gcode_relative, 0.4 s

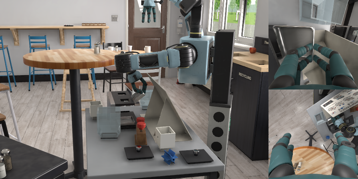R 387 -228 571, 0 0 -100, 0 100 0, 112, tips 19 -66 131, 19 66 131, -19 66 131, -19 -66 131. L 350 -10 162, -43 -23 -87, -76 -43 49, 0, tips 19 6 129, 19 -6 131, -19 -7 131, -19 5 130. Base. Camera -195 1634 633, 33 -91 -26, -94 -34 1

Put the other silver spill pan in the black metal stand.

T2 G91 G1 X5.2 Y11.5 Z-44.1 A6.5 B-11.4 C-0.5 S0.0
T2 M100 (index) 0.0 0.5 -1.2
T2 M100 (middle) 0.0 1.3 -1.2
T2 M100 (ring) 0.0 0.7 1.3
